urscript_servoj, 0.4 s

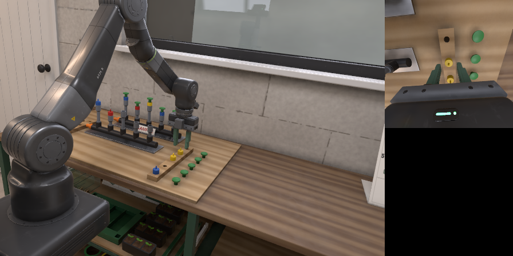R joints 9 45 83 0 52 -9, 564 -150 76, 0 0 -100, -1 -100 0, 39. Torso joints 478. Base. Camera -348 -562 508, 87 36 -34, 41 -91 10
servoj([0.1642, 0.7779, 1.4511, -0.0018, 0.9132, -0.1573])
rq_move(164)
set_torso([0.478])
set_base([0.000, 0.000, 0.0000])

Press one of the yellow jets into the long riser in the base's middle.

servoj([0.1641, 0.8250, 1.4640, -0.0017, 0.8538, -0.1573])
